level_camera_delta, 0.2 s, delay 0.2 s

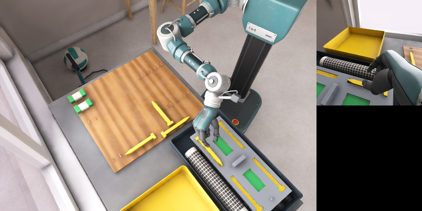R 176 870 339, 31 80 -51, -82 -4 -57, 11, tips 15 29 124, 15 66 125, 6 43 72, -10 40 65, -22 39 58. Base. Camera 1005, -2 87 50, 100 3 0

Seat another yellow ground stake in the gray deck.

R499500500500500500501t500499501i500499500m500500502l500500500 B501527482
